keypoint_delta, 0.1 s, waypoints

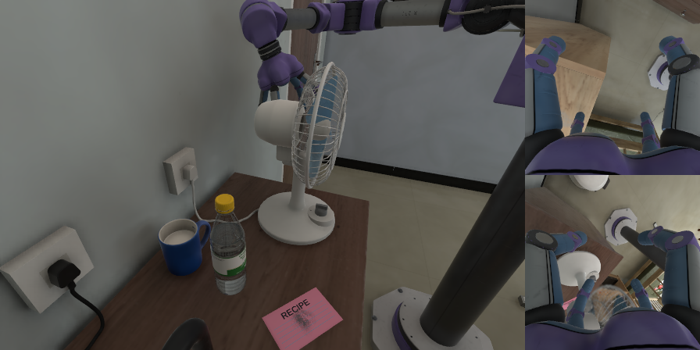R 102 243 746, 42 91 1, 81 -38 -45, 124, tips 0 -72 179, 72 0 179, 0 72 179, -72 0 179. L 441 395 -95, 0 100 0, -70 0 71, 195, tips 0 110 179, 110 0 179, 0 -110 179, -110 0 179. Camera 1287, 0 52 85, 100 -1 0

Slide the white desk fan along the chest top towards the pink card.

R500499500502499497495503501t500501500i500500500m500500500r500500500 L500500500
